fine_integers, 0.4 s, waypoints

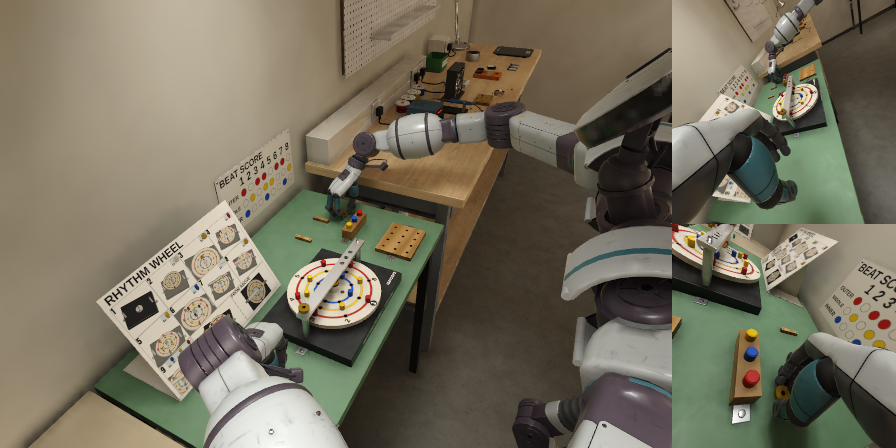R 844 -390 21, 0 0 -100, 50 86 0, 20, tips 22 35 153, 34 75 155, 9 75 154. L 597 388 215, 1 0 -100, -42 91 0, 42, tips 22 -27 153, 34 -89 154, 9 -89 154. Base. Camera 246 748 923, 39 -70 -60, -89 -46 -4
84425,-38960,2058,8207,30316,-8,2002,2156,3470,15339,3396,7527,15477,908,7496,15420,59732,38785,21491,-6663,30605,-36,4226,2160,-2659,15282,3356,-8913,15425,853,-8938,15423,0,0,0

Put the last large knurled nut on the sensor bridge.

84391,-38985,2141,8202,30316,-1,148,2256,5270,14839,3204,6420,15176,808,6796,15120,59754,38756,21482,-6662,30607,-32,4226,2170,-2650,15284,3352,-8908,15427,851,-8997,15435,2,-11,-1
